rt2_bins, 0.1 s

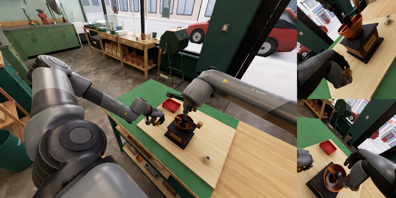R 524 158 1052, 0 -1 -100, 98 18 -1, 41, tips 17 18 123, 26 76 125, 6 76 125, -13 40 67. L 473 296 891, 1 0 -100, -93 36 -1, 21, tips 17 -28 123, 25 -67 124, 6 -65 123, -13 -42 57. Camera 114 58 1469, 57 49 -66, 66 -75 0

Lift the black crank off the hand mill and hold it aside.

0 128 128 128 128 128 128 145 128 128 128 128 128 128 128 128 128 128 128 128 128 129 118 128 128 127 238 128 128 128 128 128 128 128 128 128 128 128 128
